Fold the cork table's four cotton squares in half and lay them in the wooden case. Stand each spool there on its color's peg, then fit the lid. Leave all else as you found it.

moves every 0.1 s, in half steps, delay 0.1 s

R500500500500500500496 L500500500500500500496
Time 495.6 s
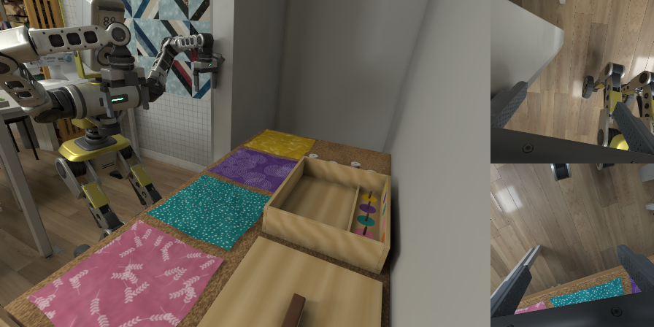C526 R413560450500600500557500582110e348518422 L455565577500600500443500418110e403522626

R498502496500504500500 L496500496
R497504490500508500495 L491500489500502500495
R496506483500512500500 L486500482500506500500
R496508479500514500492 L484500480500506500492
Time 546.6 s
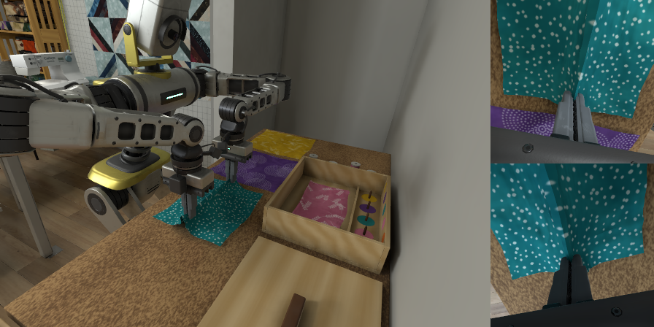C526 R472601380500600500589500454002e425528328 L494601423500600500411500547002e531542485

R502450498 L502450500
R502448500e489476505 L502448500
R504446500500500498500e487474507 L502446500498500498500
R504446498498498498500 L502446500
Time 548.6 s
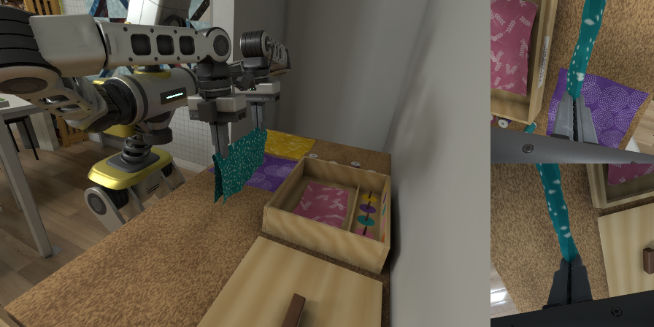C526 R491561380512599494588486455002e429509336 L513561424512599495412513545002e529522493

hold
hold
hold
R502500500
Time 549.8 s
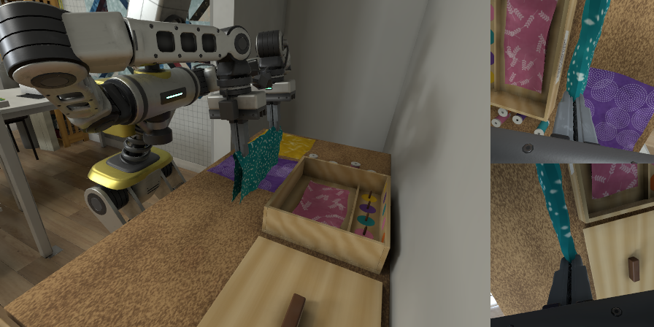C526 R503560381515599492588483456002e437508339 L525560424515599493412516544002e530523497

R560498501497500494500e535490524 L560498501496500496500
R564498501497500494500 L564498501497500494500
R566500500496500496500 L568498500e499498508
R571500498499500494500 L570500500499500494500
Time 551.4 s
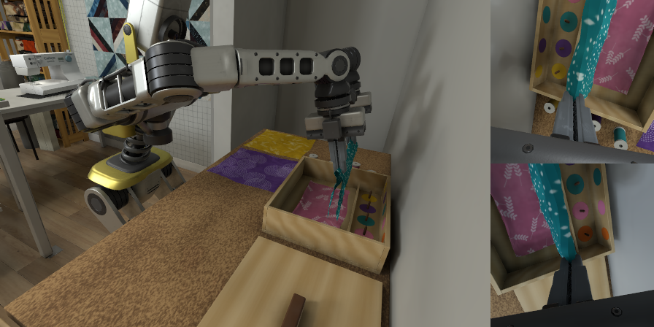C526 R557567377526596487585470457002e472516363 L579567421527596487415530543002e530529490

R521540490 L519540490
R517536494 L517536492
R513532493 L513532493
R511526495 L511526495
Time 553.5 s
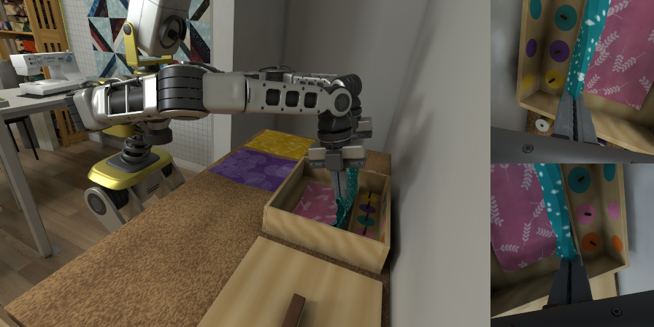C526 R558583376525596487586472457002e476525364 L581582420525596487414528543002e531537488

R474518513503500506500 L474518513503500506500
R474520513503500506500 L474520513503500506500
R477522511503500506500 L477524511503500506500
R479526510503500506500 L479526512503500506500
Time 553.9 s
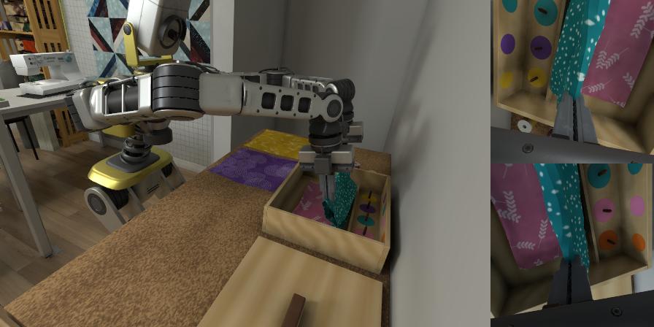C526 R553587379520597490587477456002e474524361 L575586422520597490413523544002e532539492

R481526512503500506500 L479526512503500506500
R479526512503500506500 L479526512503500506500
R479526510503500506500 L479528510503500506500e501508510
R479526510503500506500 L479528510503500506500e501504508
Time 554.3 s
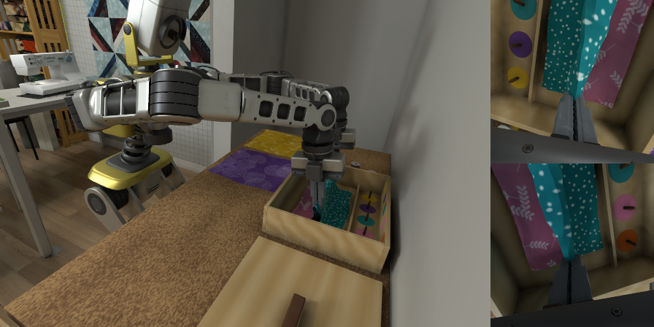C526 R548592381516598492588483455002e474526360 L571592425516598492412517544002e532542494

R479526512503500506500 L479524512503500506500
R479526512503500506500 L479522512503500506500
R479524512504500504500 L479524512503500506500
R477524511504500504500 L477524511
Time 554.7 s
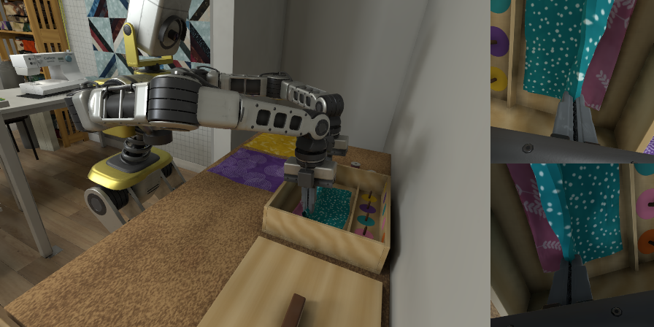C526 R544598383511599494588488455002e473528358 L566598427511599495411512544002e533543497

R477522509501500506500 L477524511502500504500
R481520510501500506500 L481520510504500504500
R483518510 L483516508504500504500
R485514506502500502500 L485514506502500504500
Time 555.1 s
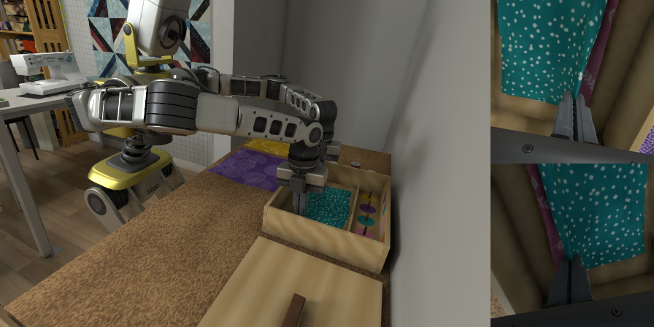C526 R539603386508600496589491455002e473529357 L562602429508600496411509545002e533546499

R489508505502500502500 L489510507
R496504504 L496506504
R498502502
hold
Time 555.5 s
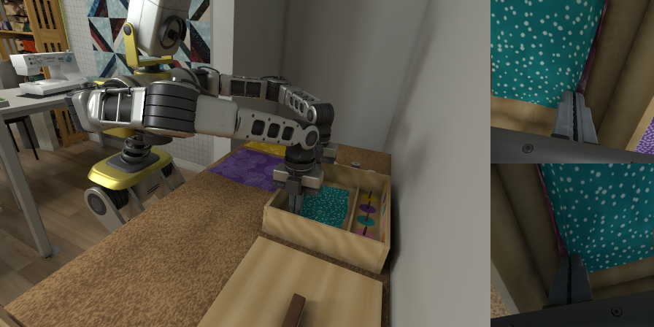C526 R537604387506600497589493455002e472530356 L560604430507600497411507545002e533547500

hold
R498500500502500502522 L498500502502502502522
R496500502502500504500 L494500503502502504500
R496500502502500504500 L494500503502500504500
R494500503502500504500 L494500503502500504500
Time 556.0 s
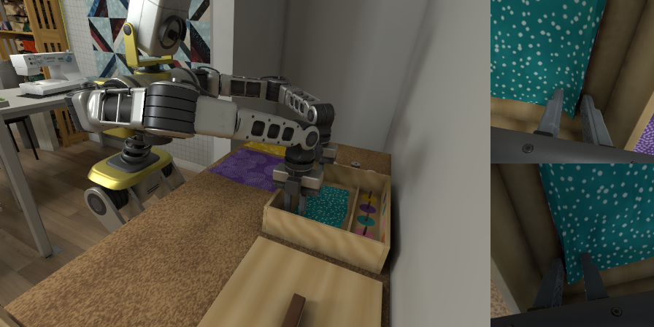C526 R537604387505600497589494455024e472530356 L559604431505600497411506546024e533547500

R491498505504500504500 L492498503504500504500
R491498505504500504500 L491498505504500504500
R492496503502500504500 L491496505502500504500
R492494503502500504500 L491494505502500504500
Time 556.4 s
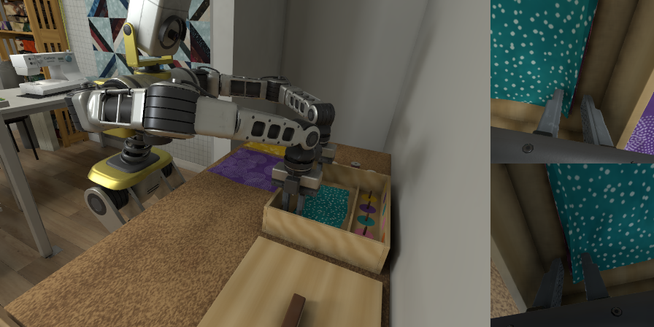C526 R535604388502600499589498455024e472531356 L557604431502600499411502546024e533547500

R494488503 L494488503
R498482502 L498480500
R500468502 L500470500
R500456500 L500458500
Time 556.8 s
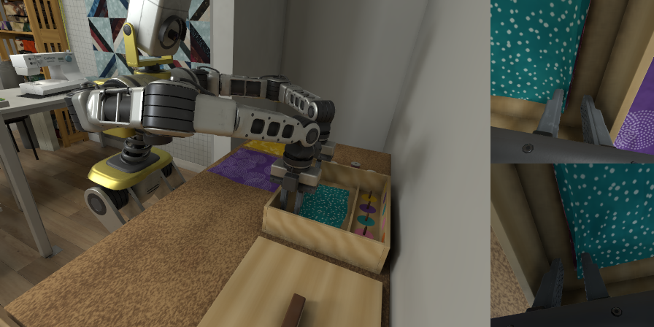C526 R534602388500600500589500455024e472530356 L556601432500600500411500546024e533546500

R500446500 L498446500
R500440500 L500438500
R500440500 L500442500e498464496
R500452500 L500452500e498470496
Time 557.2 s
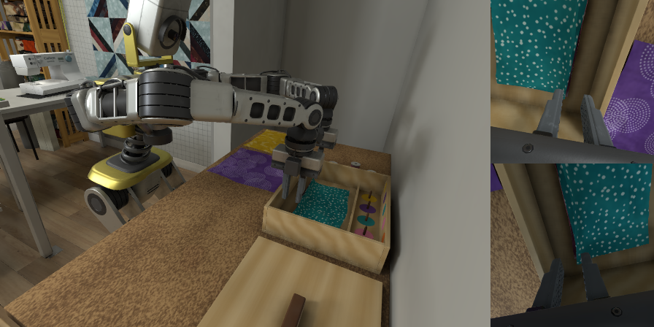C526 R534591388500600500589500455024e470525356 L556590432500600500411500546024e533541500

R500472500 L500472500
hold
L500500500
hold
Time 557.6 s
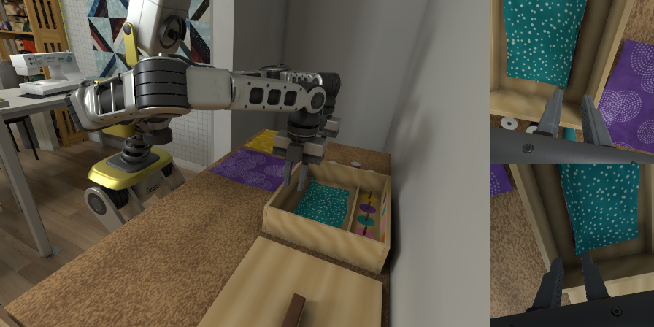C526 R534584388500600500589500455024e470521356 L556584432500600500411500546024e533537500

R498500502500500500503 L498500502500500500503
R493500507 L493500507
R488500515 L488500515
R484500520 L483502522500498500500
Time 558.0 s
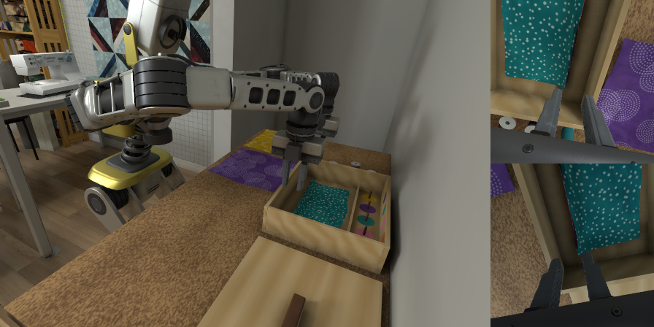C526 R533584389500600500589500455027e469521356 L555584433500600500411500546027e533537501

R481500524500500500504 L481502526500498500504
R479500528 L479500528
R476500532500500500504e498486504 L476500532500500500503
R474500535e497484506 L474500535
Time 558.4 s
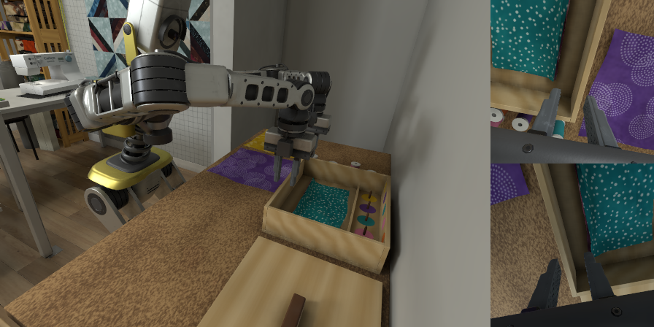C526 R529584395500600500589500455035e469520356 L551584439500600500411500545034e532538507

R471500539 L471500539500500502503
R469502543 L469500543
R469500547500500500504 L469500547
R468500551 L468500551
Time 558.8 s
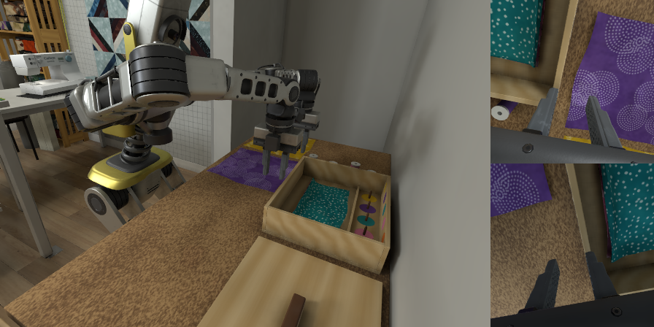C526 R522584403500600500589500455039e468517357 L544584448500600500411500545037e531538517

R467502557 L468502555500502500504
R467508563 L467508561e479502560
R466512569500502500504 L466512567e472500569
R466516571 L468518571
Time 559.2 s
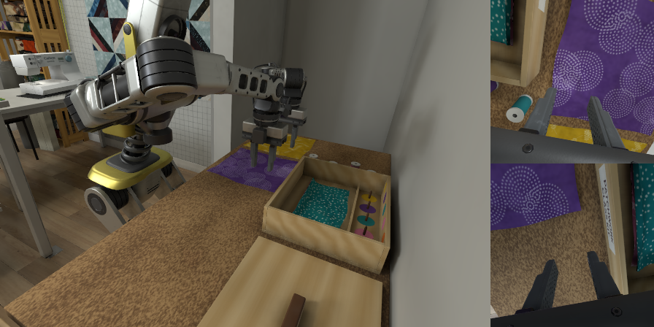C526 R515585416500600500589500455043e470515361 L537585460500600499411501545041e528539529

R468522571 L470522571502500500503
R472526567 L472526565502502500500
R475528560e523500543 L477528558
R478528548e518500536 L480528548
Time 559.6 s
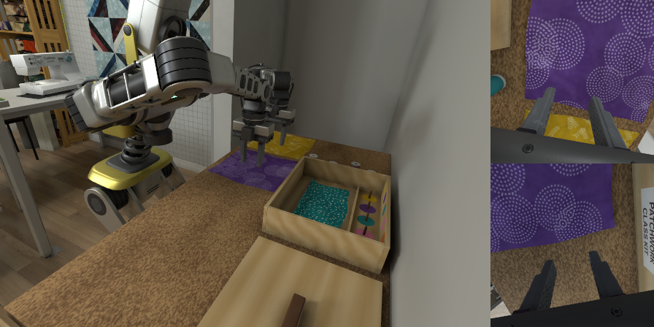C526 R508590431500600500589499454043e475515369 L531590475501600500411501546044e520541544

R482528538502502500500 L484528538
R487530529 L487530529
R490532519500500500500 L490530521
R492534515 L492534515
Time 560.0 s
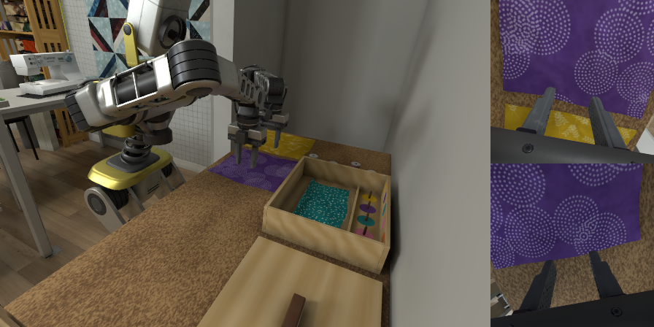C526 R505596439500600500588500453043e478516376 L527596483500600500411500546044e513543552

R493536511 L493536511
R495536509 L495536509
R495536507 L495534507
R497530506 L497532506
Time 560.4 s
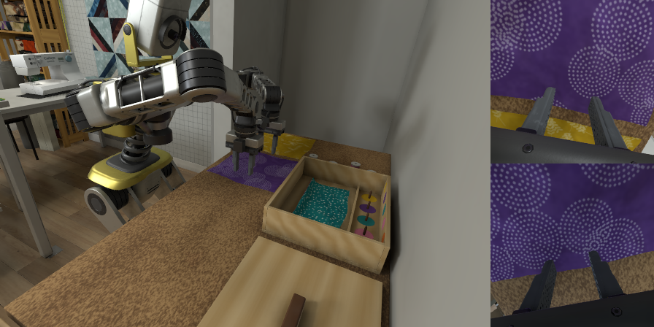C526 R503604441500600500589500454043e481520379 L526604485500600500411500546044e511546555

R498526504 L498526504
R500516500 L500514502
L500504500
hold
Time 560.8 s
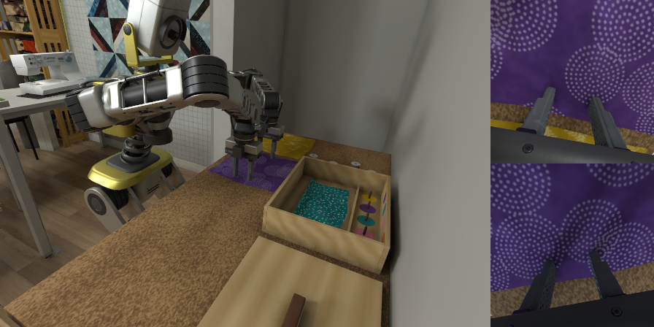C526 R503609442500600500589500453043e482522380 L526608486500600500411500546044e510547556

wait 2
R500502500 L500502500
R500506500 L500504500
R500506500
R500506500 L500502500
R500506500 L500502500
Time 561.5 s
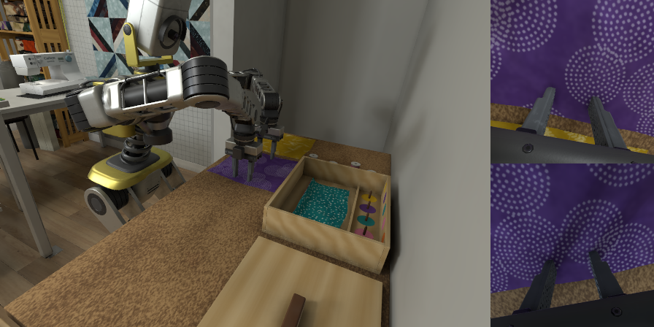C526 R503610442500600500589500454043e482523380 L526609486500600500411500546044e510547556

R500506500 L500504500
R500508500
hold
R500506500 L500502500
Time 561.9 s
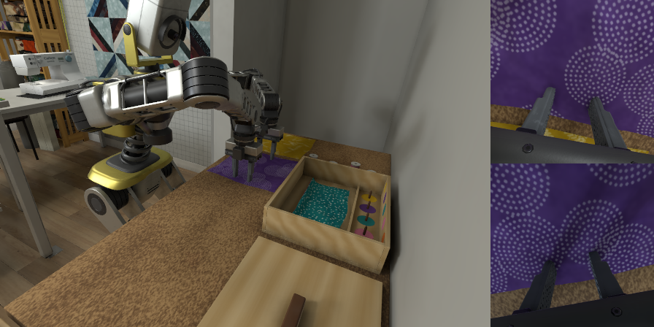C526 R503610442500600500589500454043e483523380 L526610486500600500411500546044e510547555

R500504500500500500495 L500504500500500502495
hold
R500506500 L500504500500500500497
L500504500500500500490
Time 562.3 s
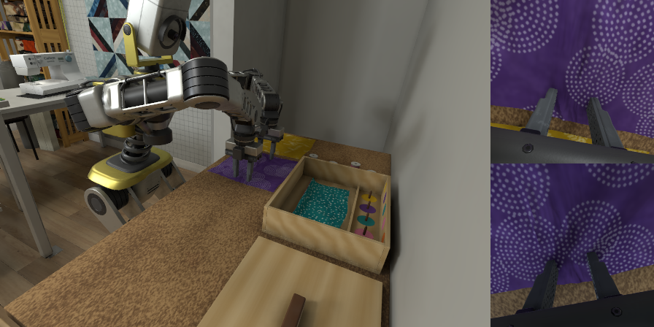C526 R503610442500600500589500453038e483523380 L526610485500600500411500546036e510548555

hold
L500504500500500500509
hold
R500504500
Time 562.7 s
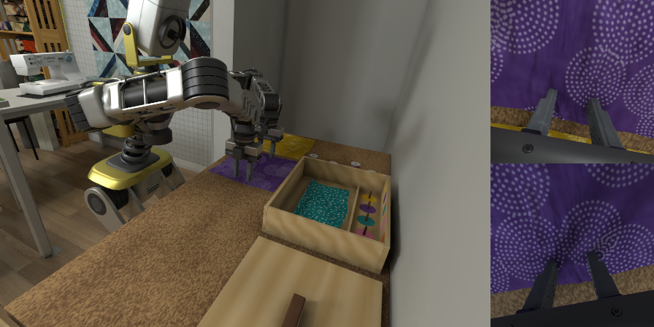C526 R503610442500600500589500453038e483523380 L526610485500600500411500546038e510548556

R500504500500500500494 L500504502500500502495
R500506500
L500504500500500500500
hold
R500504500500500500495 L500506500500500500494
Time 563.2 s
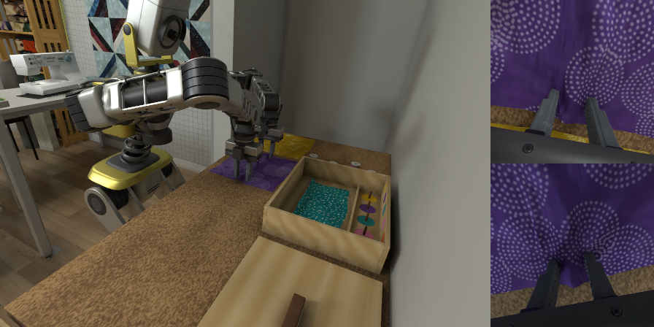C526 R503610442500600500589500453032e483523380 L526610485500600500411500546033e510548556

R500506500
hold
hold
R500506498500500500494 L500506500500500500494
hold
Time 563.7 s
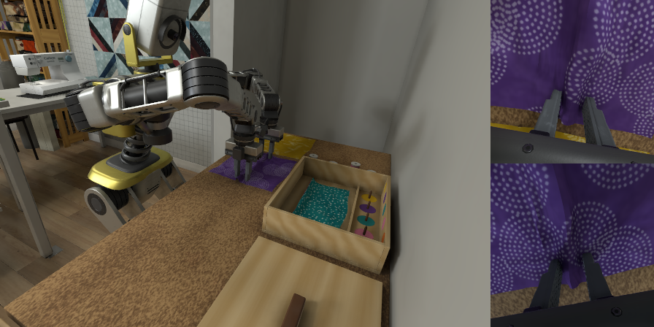C526 R503610442500600500589500453028e483523380 L526610485500600500411500546028e510548556

hold
hold
R500506498498500502494 L502506500500500500494
hold
R500506500500500500500
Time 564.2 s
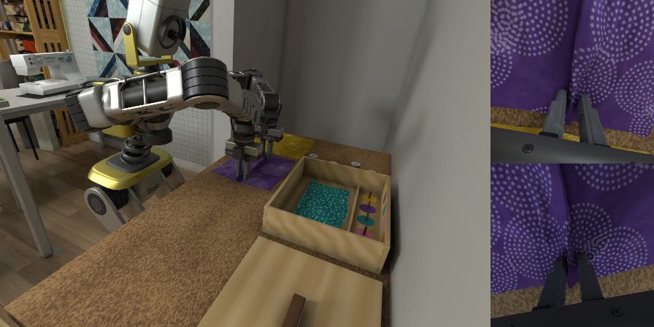C526 R503610442500600500588500453016e483523380 L525610485500600500411500546016e510548556

hold
R500506498500500500494 L502506502500500500494
hold
hold
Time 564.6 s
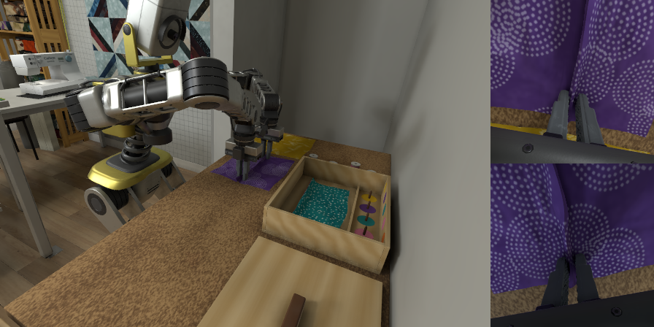C526 R503610442500600500588500453011e483523380 L526610485500600500412500547011e510548556

hold
R500506498500500500497 L500506500502500500497
R500506498500500500497
hold
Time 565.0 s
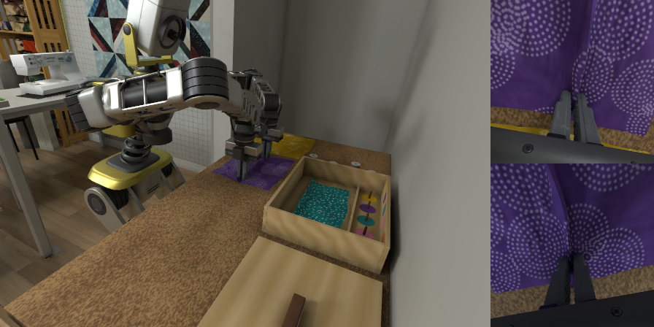C526 R503610442500600501588500453007e483523380 L526610485500600500412500547006e510548556

hold
R500506500498500502495 L500504500500500502495
hold
R500506498500500500500 L500504502500500500500
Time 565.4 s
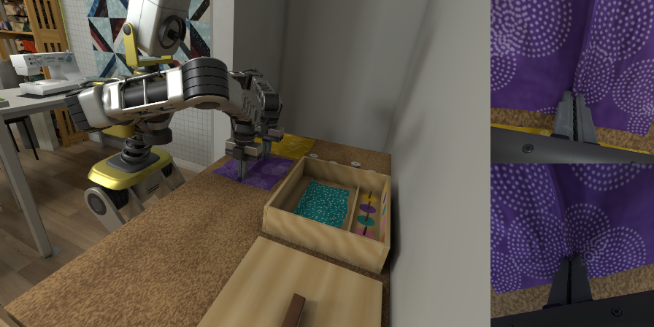C526 R503610442500600500588500453002e483523381 L526610485500600500412500547002e510548555

hold
L500506502
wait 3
R500498498 L500498502
R500490498 L500490502
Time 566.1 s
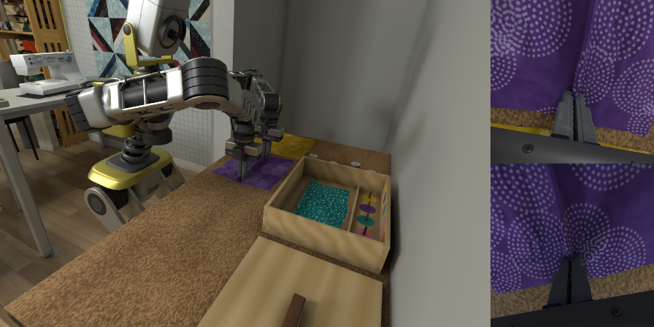C526 R503610442500600500588500453002e483523380 L526610485500600500412500547002e510548556

R500480500 L502480500500498500500
R498472500 L500472500
R500468500 L502466500
R502464498 L502462500
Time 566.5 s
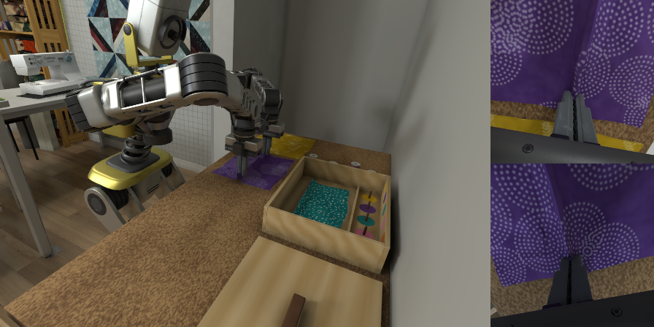C526 R503605442500600500588500453002e482521380 L526605486500600500411500546002e510547556

R500458500 L502458500
R500454498 L502454500
R500450498498498500500 L500450500
R502448498 L500448500
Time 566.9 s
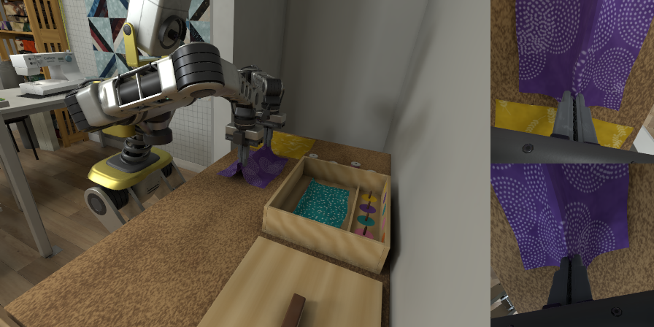C526 R503596442500600500589500454002e480517378 L526595486500600500411500546002e510545556

R502446498 L502448498
R502446496498500498500 L502448498500498498500
R502448496498498498500 L500448496498498496500
R503450494498498498500 L500450496
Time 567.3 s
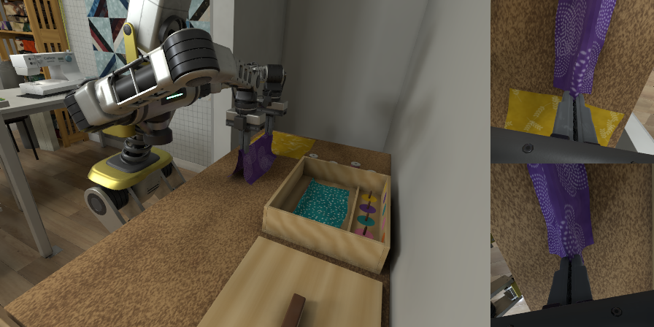C526 R504584441502600499589498454002e477512377 L526584485501600500411501545002e511542555

R505454493498500496500 L505454494498500498500
R507458491498500496500 L507458491498500496500e507480491
R510460485496500496500 L512460485498498496500
R516460480496500496500e485478494 L516460480498500496500
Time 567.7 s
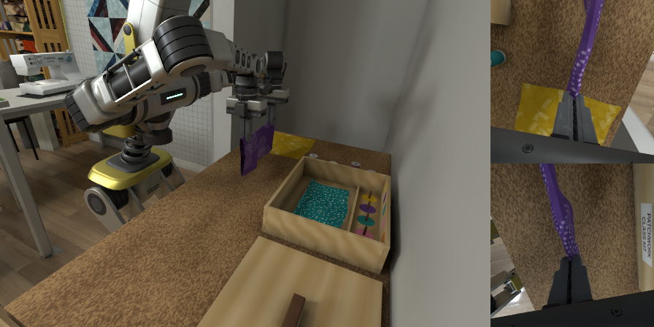C526 R505574440504600498589495455002e474507376 L527574484504600498411504545002e512538553

R521464474496500496500 L521464474496500496500
R523468470496500496500 L523468470497500494500
R523472470496500496500 L523472470497500494500
R523474470499500494500 L523476470499500494500
